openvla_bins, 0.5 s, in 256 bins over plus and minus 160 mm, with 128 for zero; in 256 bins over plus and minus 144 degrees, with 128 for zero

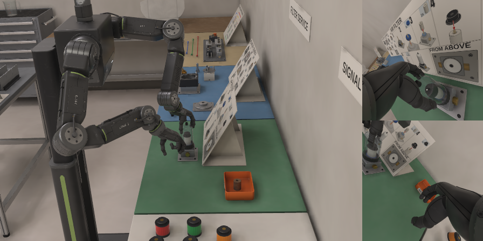R -34 120 1688, 5 90 42, 97 -15 19, 44, tips 13 11 104, 20 68 105, 5 68 105, -9 34 56, -18 33 50. L 25 36 1966, 5 91 42, -65 35 -68, 63, tips 14 -2 105, 20 -77 105, 5 -77 105, -8 -34 53, -18 -33 48. Base. Camera 1002, -5 -90 -42

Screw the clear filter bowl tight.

128 128 128 128 128 128 139 128 128 128 128 128 128 128 128 128 128 128 128 128 128 128 123 70 136 126 99 115 198 127 128 128 128 128 128 128 128 128 128 128 129 128 128 129 128 128 128
